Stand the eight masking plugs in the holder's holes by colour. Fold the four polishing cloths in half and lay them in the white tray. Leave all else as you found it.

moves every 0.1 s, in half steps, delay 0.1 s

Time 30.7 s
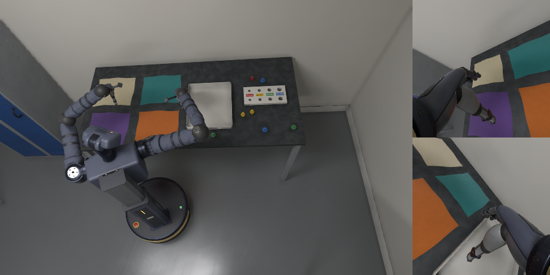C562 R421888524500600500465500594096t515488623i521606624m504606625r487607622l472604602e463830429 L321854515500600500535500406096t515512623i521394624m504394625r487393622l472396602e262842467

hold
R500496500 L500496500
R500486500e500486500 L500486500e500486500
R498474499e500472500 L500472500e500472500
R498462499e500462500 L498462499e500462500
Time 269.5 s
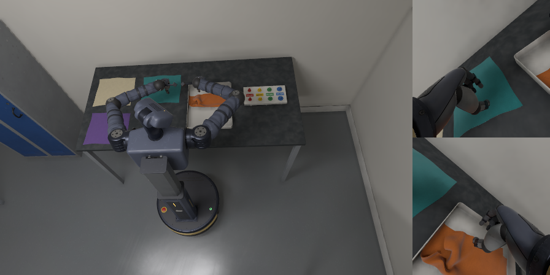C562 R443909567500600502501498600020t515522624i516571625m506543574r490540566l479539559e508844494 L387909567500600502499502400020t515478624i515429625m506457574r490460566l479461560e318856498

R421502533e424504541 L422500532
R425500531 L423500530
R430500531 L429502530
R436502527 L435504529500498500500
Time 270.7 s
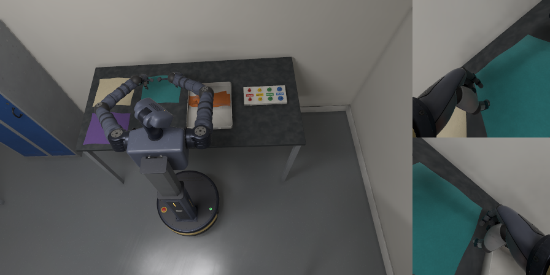C562 R405919583500600502500498600020t515522624i516571625m506543574r490540566l479539559e463852506 L348919583500600502500502400020t515478624i515429625m506457574r490460566l479461560e305857491

R481536508 L481536508
R492530504 L492530504
R499526502 L499524502
R500522500 L501520498
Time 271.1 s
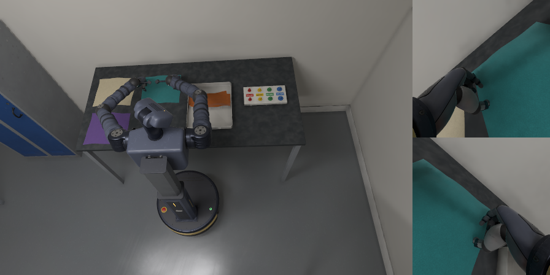C562 R401926585500600502500498600020t515522624i516571625m506543574r490540566l479539559e457857504 L345927585500600502500502400020t515478624i515429625m506457574r490460566l479461560e307860490

R500516500 L500516500
R498514499 L500514500
R498512499 L501510498
R500508500e499514494 L500508500
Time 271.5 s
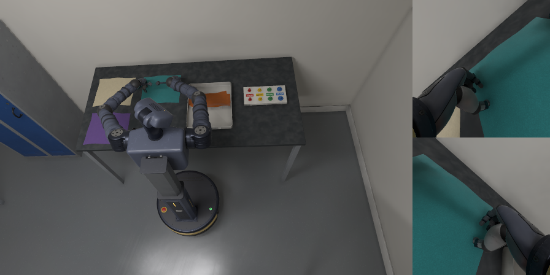C562 R401930585500600502500498600020t515522624i516571625m506543574r490540566l479539559e455859504 L345930585500600502500502400020t515478624i515429625m506457574r490460566l479461560e308861490

R502504501 L500506500
hold
hold
R500502500
hold
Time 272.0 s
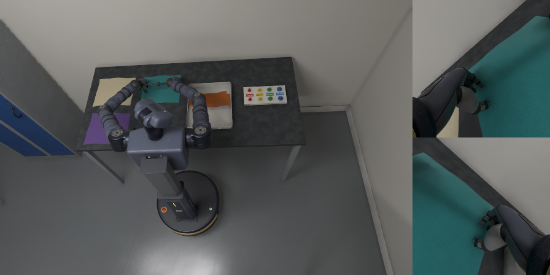C562 R401931585500600502500498600020t515523625i516571625m506543574r490540566l479539559e455860503 L345931585500600502500502400020t515478624i515429625m506457574r490460566l479461560e308862491

Rt499500501 Lt500499500
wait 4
Rt499506500i499495500 Lt500493500i500507500
Ri500489500 Lt500498500i500503500
R502502501t500507499 Lt501491498i501507498m500500499r500500499l500500499
Rt500507499i500495500 L499504502t502483496i502514496m500500497r500500497l501500497
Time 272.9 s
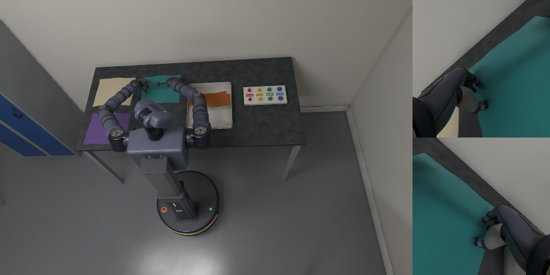C562 R401930584500600502500498600013t515526625i515564625m506543574r490540566l479539559e455860503 L345931584500600502500502400017t515477625i516433625m506457574r490460566l479461560e308862491

Rt500507499i500498500 Lt502477494i502519494
Li501514496m500500497r500500497l501499497
Ri501496499r500500499 Lt501490497i501508498m500500497r500500497l501500497
Rt500501500i500499500r500501500 Lt499508504i499492504m500500503r500500503l500500503
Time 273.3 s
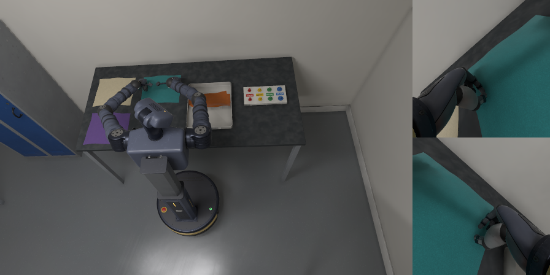C562 R401931585500600502500498600006t515531624i516561625m506543574r490540566l479539559e456860503 L345931585500600502500502400000t516459621i517448621m506457570r490460563l479460556e308862490

Rt500504499i500497499 Lt499505502i499495502r500500503l500501503
Rt500502500i499502501r500500501 Lt499507503i499492503r500500504l500500504
Rt500504499i500498499r500499500 Li499497502l500500501
Rt500501500i500502500 Lt499501501i499498501
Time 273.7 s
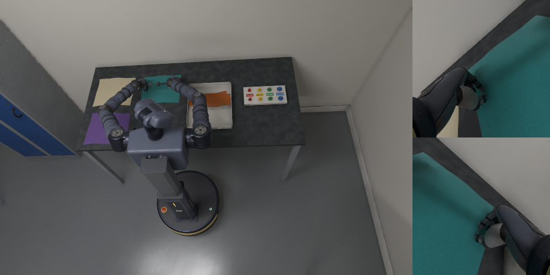C562 R401931585500600502500498600004t515532624i516559625m506543574r490540566l479539559e456860503 L345931585500600502500502400000t515464623i516441624m506457574r490460566l479461559e308862491

Ri500501500 L498502499500498500500t500495499i500504499m500500499r500499498l500500499
L498502499t500494499i500505499m500500497r500500497l501500497
Lt500497499i500503499r500500497
Rr500501500 Li500501500m500500497r500500497l500500497
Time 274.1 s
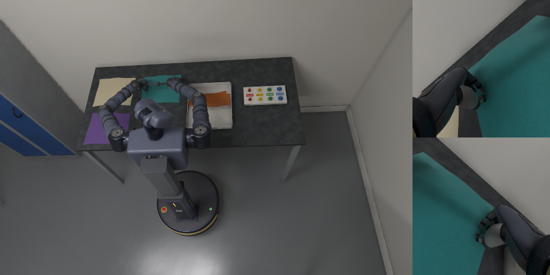C562 R401931585500600502500498600003t515533624i516560625m506544574r490540566l479539559e456860503 L345931585500600502501502400000t515459623i516443625m506457572r490460564l479461558e308862490

Lt500502501i500499500m500500497l500499498
Lm500500499r500499499l500499499
R500502500 Lt500502501l500500501
Li500498501m500500502r500500501
Lr500500502l500500502
Lm500500502
Rt500499501
Lr500500501
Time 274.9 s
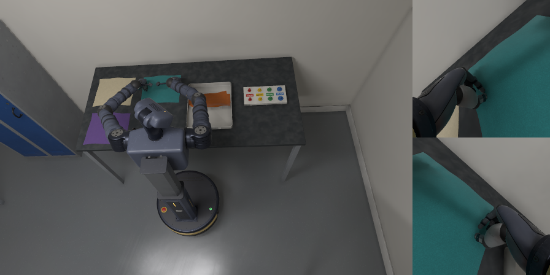C562 R401931585500600502500498600003t515534625i516560625m506544574r490540566l479539559e455860503 L344931584500600502501502400000t515462624i516443625m506456572r490460564l479460558e308862490

Lm500500501l500501501
R502502501 L502502501
Rt501499500
Lr500500501
R502500501 L502498501
R500496503497500500500t500499500 L503494503497502500500
R500492503 L500492503
R497490500497500500500 L499490502497500500500t500505501i499498500m500500502r500500501l501500501
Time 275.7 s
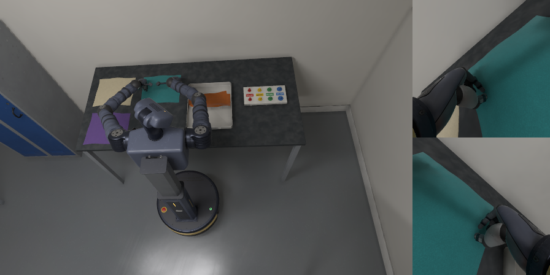C562 R401930585500600501500499600004t515533625i516560625m506544574r490540566l479539559e455860503 L345930585500600501500501400000t515462624i516442625m506456573r490460565l478461559e308861491

R497492500
L500496500m500500501
Rt500501500 Li500499500
hold
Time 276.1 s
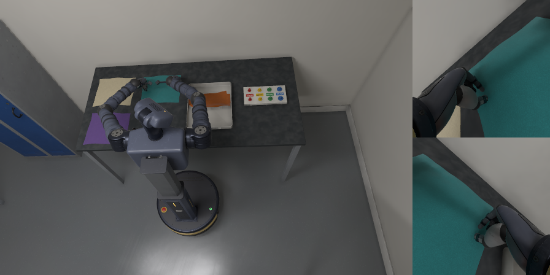C562 R401929585500600500500500600004t515533625i516560625m506544574r490540566l479539559e455859503 L345929585500600500500500400003t515467625i516440625m506456574r490460566l479461559e308861491

Rt500499500i500502500 Lt500501500i500499500
Rt499490500i499510500 Lt500509500i499490500
Rt499481500i499519500 Lt500517500i499482500
Rt500475500i499524500 Lt500524500i499476500
Ri500518500 Lt500519500i500481500
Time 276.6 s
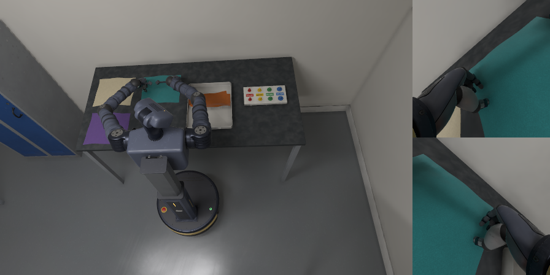C562 R401929585500600500500500600029t515516625i515578625m506544574r490540566l479539559e455859503 L345929585500600500500500400027t515482625i515423626m506456574r490460566l479461559e308861491

hold
hold
hold
hold
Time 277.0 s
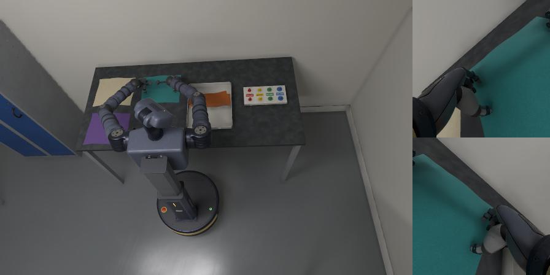C562 R401929585500600500500500600045t515506625i515587625m506544574r490540566l479539559e455859503 L345929585500600500500500400044t515493625i515413625m506456574r490460566l479461559e308861491

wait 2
L500498500
R501498498
hold
L500500500
R500502500 L500502500
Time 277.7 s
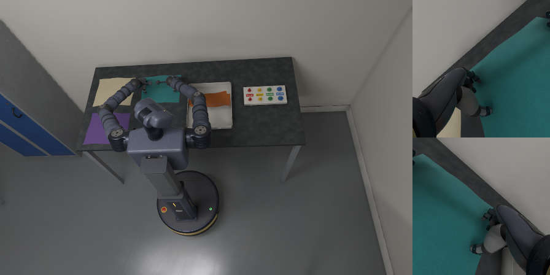C562 R401929585500600500500500600045t515506625i515587625m506544574r490540566l479539559e455859504 L345929585500600500500500400044t515493625i515413625m506456574r490460566l479461559e308861491

R500504500 L500504500
R500508500 L500508500
R500510500 L500510500
R500508500 L501508498
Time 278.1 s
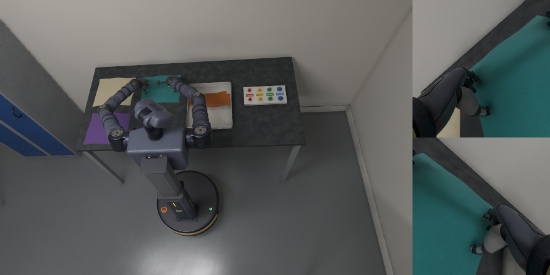C562 R401930585500600500500500600045t515506625i515587625m506544574r490540566l479539559e454860503 L344930585500600500500500400044t515493625i515413625m506456574r490460566l479461559e308861491

R500506500 L501506498
Lt500502500
Lt500498500i500504500
Lt501493500i501509500m500500497r500500497l500500498
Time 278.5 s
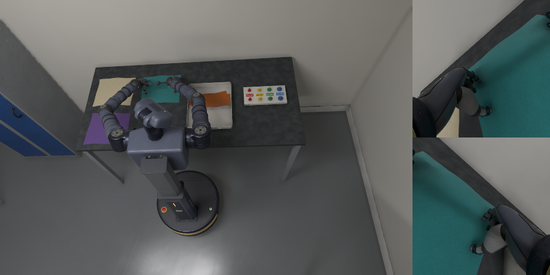C562 R401931585500600500500500600044t515506625i515587625m506544574r490540566l479539559e454860503 L345931585500600500500500400043t515493625i515413625m506456574r490460566l479461559e309862491

hold
Rt500501500i500498500 Lt501494500i500506500m500500497l501500497
Rt500509500i500490500 Lt501487499i501512499m500500497r500500497l501500497
Rt500511500i500488500 Lt501479497i501520497m500500497
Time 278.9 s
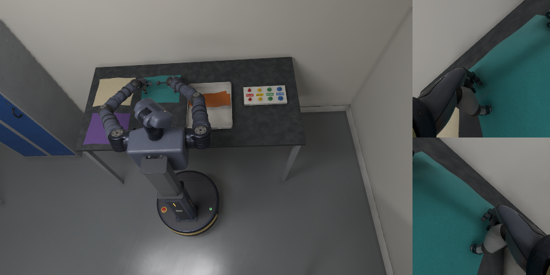C562 R401931585500600500500500600042t515507625i515584625m506544574r490540566l479539559e454860503 L345931585500600500500500400034t515488625i515421625m506456570r491460563l480461556e309862491

Ri500488500 Lt502476496i502522496m500500497r499500497l500500498
Rt500509500i500495500 Lt502477495i502519495m500500497r499500497l500500498
Rt500509500i500495500 Lt501484496i501513496m500500497l500499498
Rt500499500i500498500 Lt499512503i498486504m500500503r500500503l499499504
